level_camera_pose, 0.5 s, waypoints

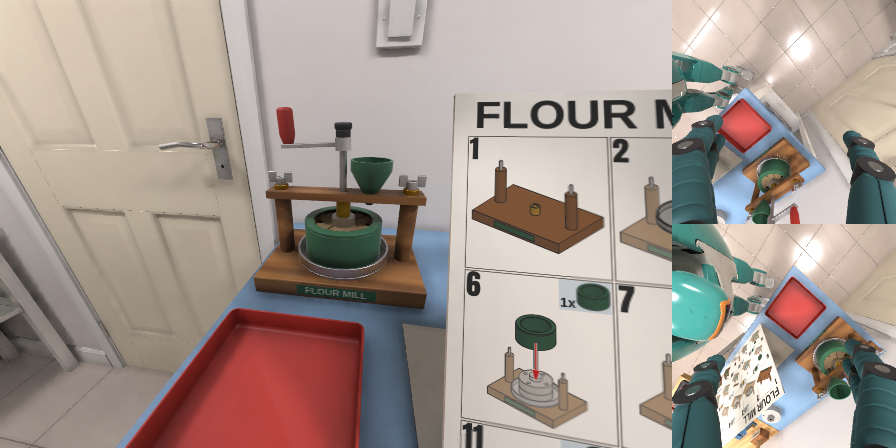R -45 -112 109, 7 100 -2, -54 6 84, 126, tips 0 -75 146, 12 74 147, -12 74 147. L -273 -79 165, 1 100 1, -60 0 80, 126, tips 0 75 145, 12 -74 147, -12 -74 147. Base. Head -14 24. Camera 1066, 0 41 91, 100 0 0
R489472277507600498446506584126t500500500i500500500m500500500 L432480291501600501440500580126t500500500i500500500m500500500 B500500500 E500500

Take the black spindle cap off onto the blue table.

R488475280509600496518502598126
